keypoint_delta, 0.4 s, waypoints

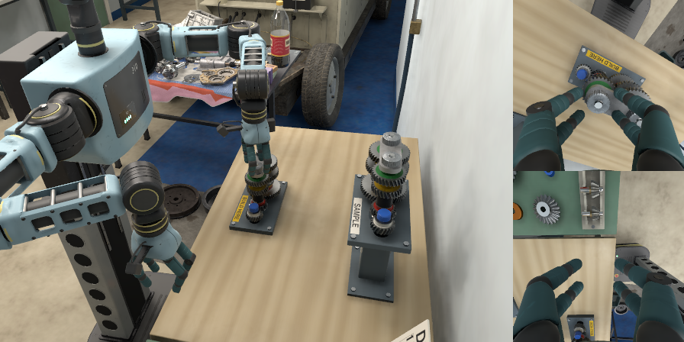R -207 662 559, 0 100 0, -97 0 24, 43, tips 19 -30 131, 19 29 131, -19 30 131, -19 -30 131. L -31 659 913, -1 100 0, -21 0 98, 40, tips 19 28 131, 19 -29 131, -19 -28 131, -19 28 131. Base. Camera 828, -3 60 80, 100 5 0

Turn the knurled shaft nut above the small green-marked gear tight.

R500500500t500500500i500500500m500500500r500500500 L501454544491499496513499503t500500500i500500500m500500500r500500500 B500500500
